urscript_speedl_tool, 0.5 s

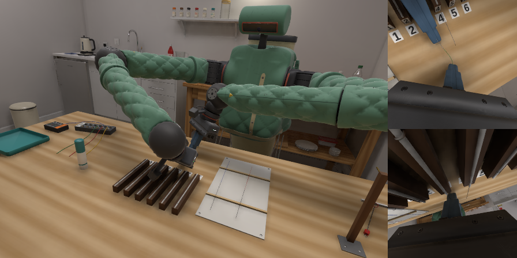R -12 363 578, 17 70 70, -92 -14 37, 0. L 18 356 655, -38 92 -10, -49 -11 87, 0. Camera 382, 3 39 92, 100 -7 0

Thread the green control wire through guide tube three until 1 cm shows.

speedl(in_tool([0.000, 0.002, 0.000, 0.00, 0.00, 0.00]), a=5) # right
rq_move(255) # right
speedl(in_tool([0.054, 0.044, 0.014, 0.18, 0.00, -0.60]), a=5) # left
rq_move(255) # left
